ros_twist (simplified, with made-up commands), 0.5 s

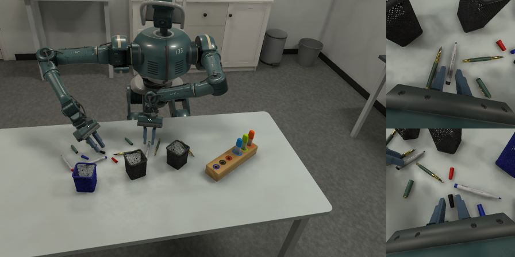R 399 -335 30, 40 50 -77, 79 -62 0, 25. L 392 -115 32, 48 -13 -87, -26 -96 0, 25. Base. Camera 1535 -268 1045, -75 23 -62, 23 97 9

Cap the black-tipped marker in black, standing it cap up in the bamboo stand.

right_twist: {linear: {x: 0.000, y: 0.005, z: -0.032}, angular: {x: 0.00, y: 0.00, z: 0.00}}
right_gripper: {position: 0.025}
left_twist: {linear: {x: 0.004, y: -0.002, z: -0.033}, angular: {x: 0.00, y: 0.01, z: 0.00}}
left_gripper: {position: 0.025}
cmd_vel: {linear: {x: 0.000, y: 0.000}, angular: {z: 0.000}}
